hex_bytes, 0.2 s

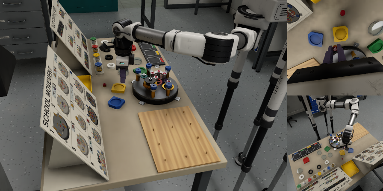R -61 622 930, -1 100 0, 2 0 100, 15. Base. Camera 702, 3 61 79, 100 -4 0

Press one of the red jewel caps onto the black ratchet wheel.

5C780A7257F8809802FF4800800800
